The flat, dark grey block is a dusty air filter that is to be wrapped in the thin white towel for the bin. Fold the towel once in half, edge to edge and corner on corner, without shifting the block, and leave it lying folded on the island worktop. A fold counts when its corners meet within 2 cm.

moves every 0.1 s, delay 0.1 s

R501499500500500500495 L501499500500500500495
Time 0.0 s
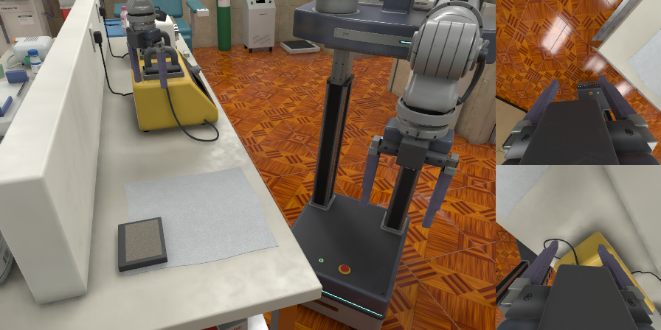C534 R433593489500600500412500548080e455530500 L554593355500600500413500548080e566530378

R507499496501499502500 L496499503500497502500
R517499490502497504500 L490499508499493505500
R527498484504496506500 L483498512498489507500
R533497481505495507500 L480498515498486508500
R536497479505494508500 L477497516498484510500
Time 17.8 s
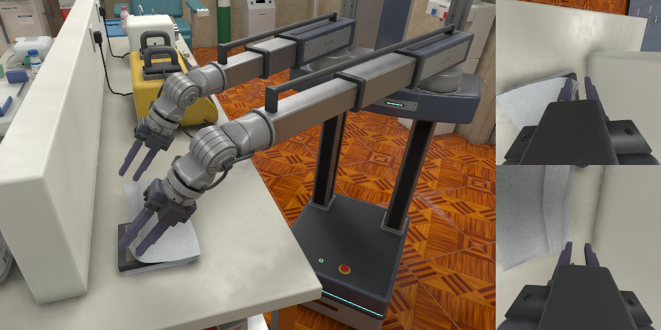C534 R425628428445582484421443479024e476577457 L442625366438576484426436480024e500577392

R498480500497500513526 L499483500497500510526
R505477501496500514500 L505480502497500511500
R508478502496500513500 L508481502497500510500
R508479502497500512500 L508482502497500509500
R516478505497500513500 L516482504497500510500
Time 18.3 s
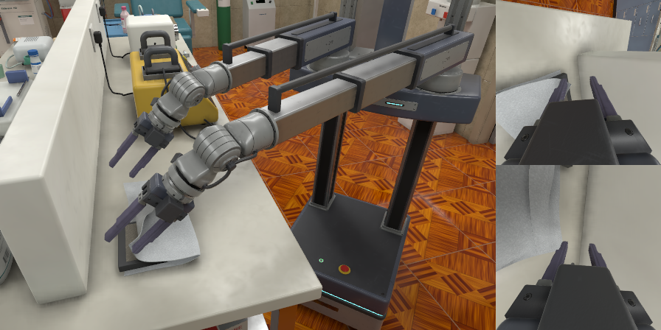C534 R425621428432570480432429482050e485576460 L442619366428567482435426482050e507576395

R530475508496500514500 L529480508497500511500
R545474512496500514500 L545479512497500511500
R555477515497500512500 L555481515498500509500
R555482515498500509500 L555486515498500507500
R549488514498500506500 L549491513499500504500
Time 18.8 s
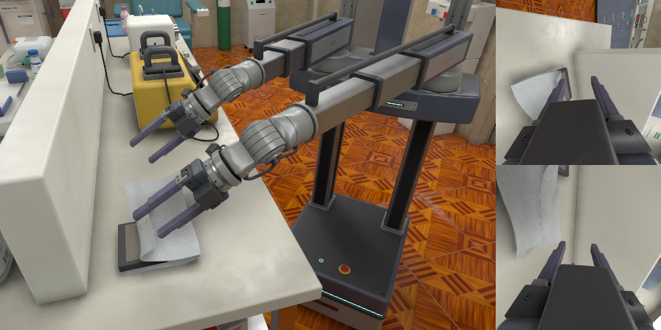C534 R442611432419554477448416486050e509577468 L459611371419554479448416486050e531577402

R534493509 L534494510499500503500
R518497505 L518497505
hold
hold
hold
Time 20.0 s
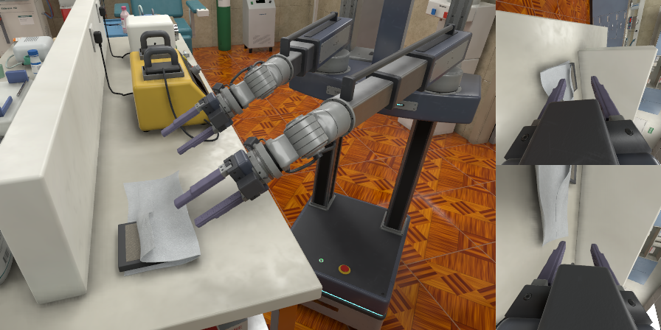C534 R453608435417551476451414487050e518577472 L471609374417552479450414486050e539577406

L464526531506502486500
L464527531506502485500
L465525530506502485500
L467523528505502486500
L473521517505501486500
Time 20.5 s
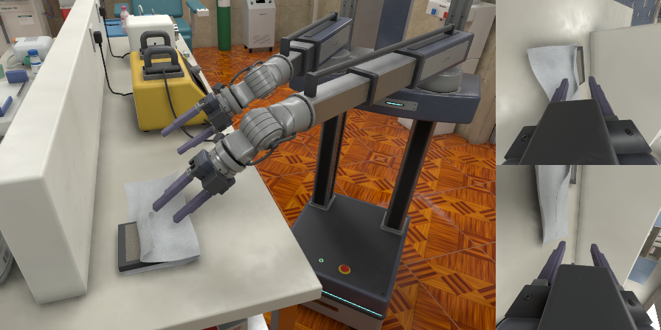C534 R453609435417551476451414487050e518577472 L455621387430570487432429481040e516577412

L479518506504501487500
L484513497503500490500
R501499500 L485508496502500494500
L486502496501500498500
L486497496500500502500
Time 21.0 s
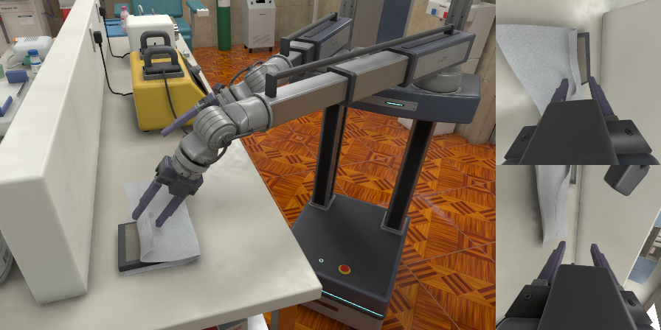C534 R453609435417551476451414487050e518577472 L445628389442581491421442478040e501577410

L487491497498500506500
L488488497497500508500
L487488497497500508500
L486491496
L484496496
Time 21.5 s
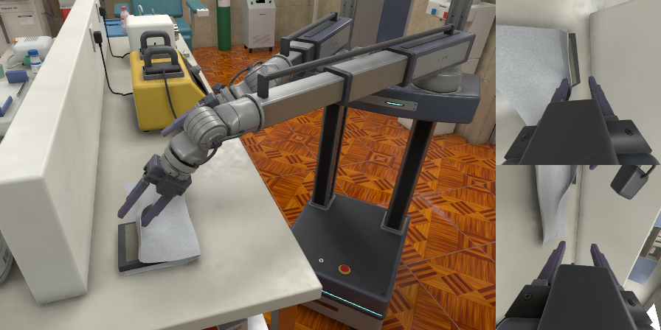C534 R453609435417551476451414487050e518577472 L439624387436576489427435480040e499577409

L483501496501500499500
L485505496502500496500
L488507497502500494500
L492507498500499494500
L494506499499499495500
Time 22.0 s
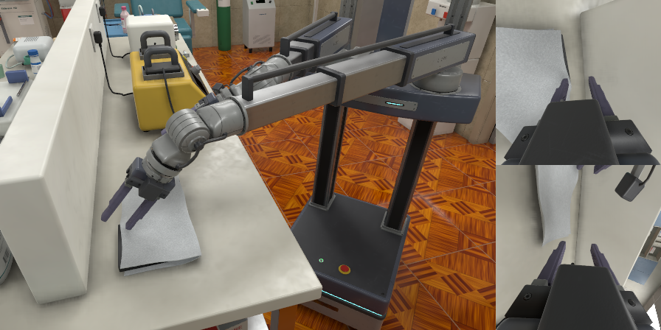C534 R453609435417551476451414487050e518577472 L432626385439579490424439479040e489577406

L498503500499499496500
L500501499
hold
hold
hold
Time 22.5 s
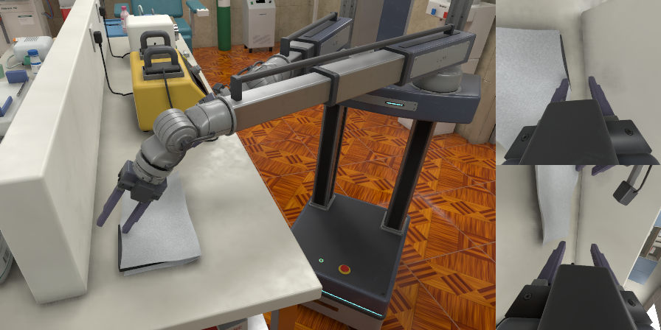C534 R453609435417551476451414487050e518577472 L431628385443581489421442479040e487577407

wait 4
L503491500498500506500
L504483500497500511510
L508478500496499514500
L510478500496499513500
L511479500496500512500
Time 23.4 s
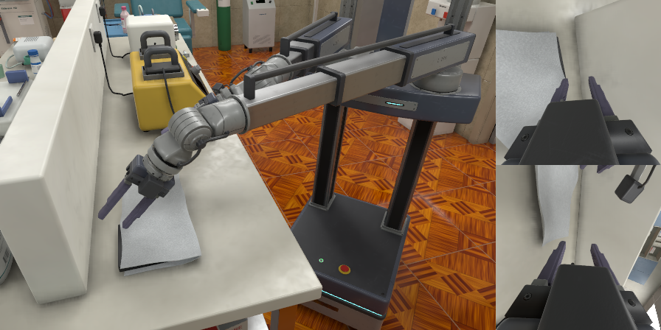C534 R453609435417551476451414487050e518577472 L433622385432572485431430481047e496577409

L514479500496500512500
L527477500496500513500
L543476501497500513500
L556478500497500512500
L560483501498500509500
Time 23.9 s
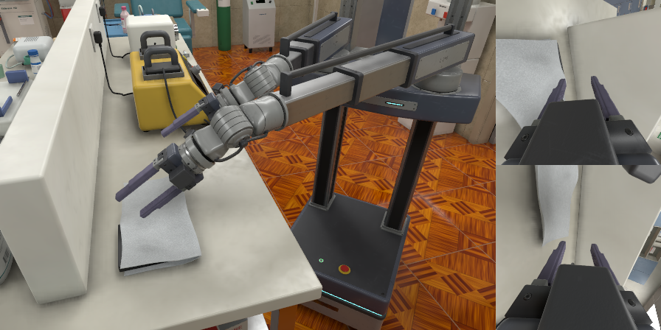C534 R453609435417551476451414487050e518577472 L447612385419556482446417485050e517577412

L557488500498500506500
L548493501
L529496501
L513498501500500501500
hold
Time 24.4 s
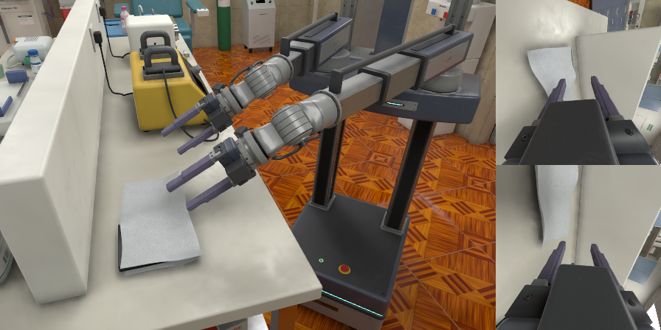C534 R453608435417551476451414487050e518577472 L466609385416551481450414487050e536577415

hold
hold
hold
hold
hold
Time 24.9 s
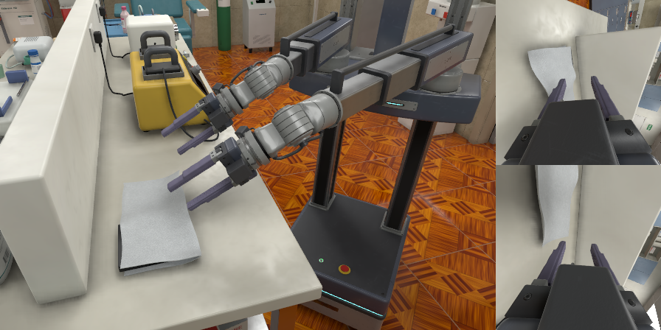C534 R453609435417551476451414487050e518577472 L466609385416551481451414486050e536577414

hold
hold
hold
hold
hold
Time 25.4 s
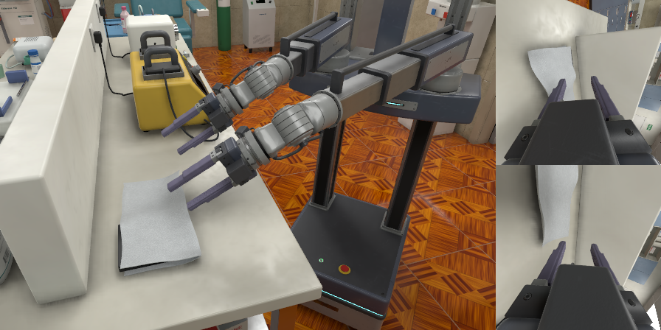C534 R453609435417551476451414487050e518577472 L466609385416551481450414486050e536577415

done
